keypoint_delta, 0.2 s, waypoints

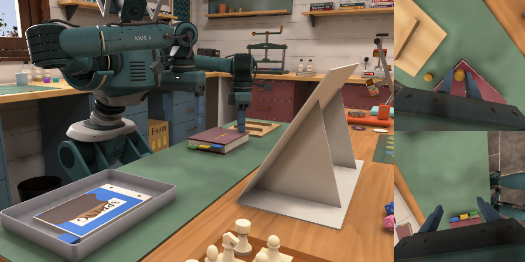R -36 169 842, 0 100 1, -86 0 51, 80. L 148 243 1060, 1 100 0, -3 0 -100, 27. Base. Camera 291, 0 23 97, 100 -1 0

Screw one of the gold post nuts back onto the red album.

R500500500 L498491503500500488501500510 B500500500
